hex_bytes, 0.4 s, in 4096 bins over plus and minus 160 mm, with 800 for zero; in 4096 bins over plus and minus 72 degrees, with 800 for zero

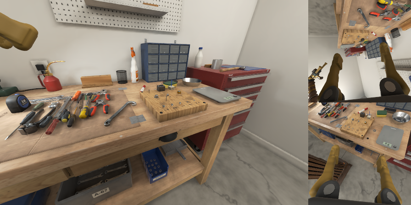R 426 -1 247, -66 59 47, 71 28 65, 100. L -203 -18 171, 40 63 67, -85 -2 53, 100. Camera 237, 0 44 90, 100 -1 0

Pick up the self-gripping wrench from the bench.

7A281085180080080000085C801852800800800000
